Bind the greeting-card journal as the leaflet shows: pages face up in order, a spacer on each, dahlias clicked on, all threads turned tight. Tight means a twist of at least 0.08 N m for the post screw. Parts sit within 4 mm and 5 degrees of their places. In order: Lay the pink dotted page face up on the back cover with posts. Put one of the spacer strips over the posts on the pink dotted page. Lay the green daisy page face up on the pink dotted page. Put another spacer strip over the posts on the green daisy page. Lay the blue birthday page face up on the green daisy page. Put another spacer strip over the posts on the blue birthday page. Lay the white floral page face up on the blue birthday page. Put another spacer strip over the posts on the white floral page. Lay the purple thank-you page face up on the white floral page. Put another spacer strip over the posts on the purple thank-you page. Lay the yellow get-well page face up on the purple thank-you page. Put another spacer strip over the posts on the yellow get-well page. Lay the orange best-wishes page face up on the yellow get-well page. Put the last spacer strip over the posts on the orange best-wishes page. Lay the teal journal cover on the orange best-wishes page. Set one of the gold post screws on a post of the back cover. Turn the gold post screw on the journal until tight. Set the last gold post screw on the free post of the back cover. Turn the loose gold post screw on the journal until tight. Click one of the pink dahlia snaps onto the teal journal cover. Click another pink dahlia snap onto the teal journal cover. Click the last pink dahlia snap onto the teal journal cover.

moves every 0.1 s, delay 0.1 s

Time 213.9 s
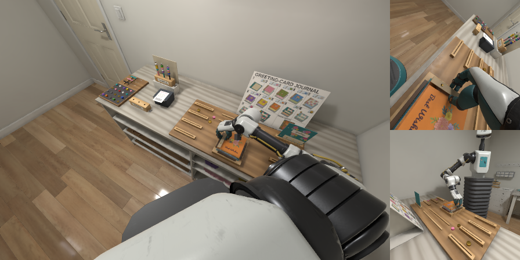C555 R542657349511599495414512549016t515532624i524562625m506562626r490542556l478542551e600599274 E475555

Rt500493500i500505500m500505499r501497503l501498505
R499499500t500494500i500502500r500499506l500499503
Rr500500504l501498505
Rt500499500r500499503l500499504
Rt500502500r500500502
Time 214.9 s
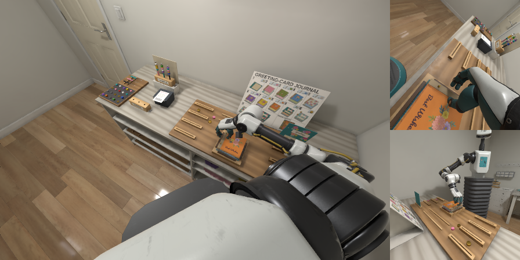C555 R543651350511599495414512550026t515526624i524568625m506567625r490540565l479539559e605591277 E475555

R505489557500522517500
R506496564500526520500
R507499562500525520500
R505500546500519515500
R502499524501510508500
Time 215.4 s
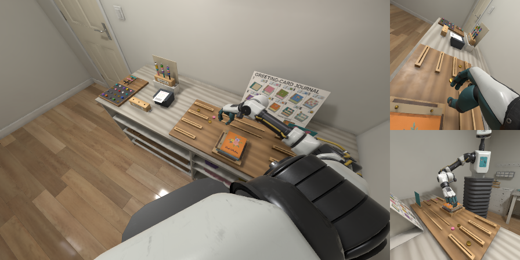C555 R545646374483598495435493575026t515526624i524568625m506567625r490540566l479539560e600593285 E475555

R499499507
hold
hold
hold
hold
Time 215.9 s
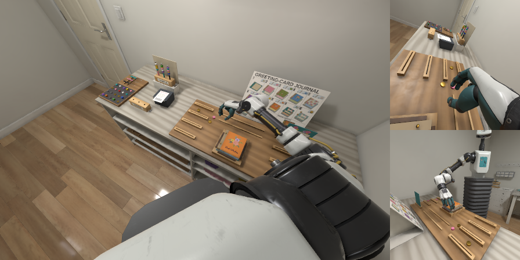C555 R545646381475597497442487581026t515526624i524568625m506567625r490540566l479539560e596596287 E475555

B500500497
B499499489
B499498477
R500498498 B498497464
B497497452
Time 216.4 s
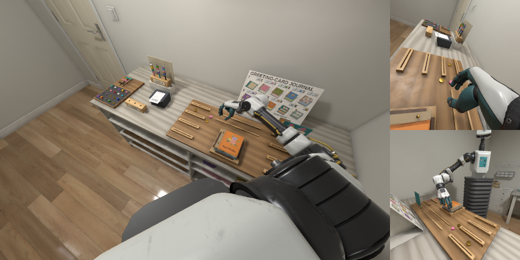C555 R545647380476597497442488581026t515526624i524568625m506567625r490540566l479539560e596596288 E475555

B496496442
B496495433
B496494427
B495494423
B495494421
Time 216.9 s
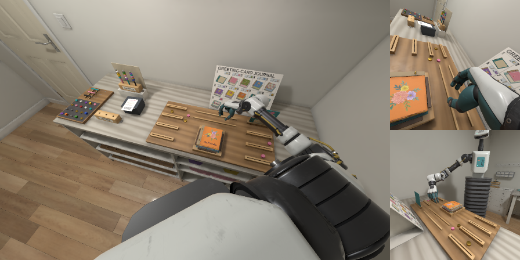C555 R545646380475597497442487581026t515526624i524568625m506567625r490540566l479539560e595596289 E475555

B495494419
B495495420
B495495426
B496495432
B497495439
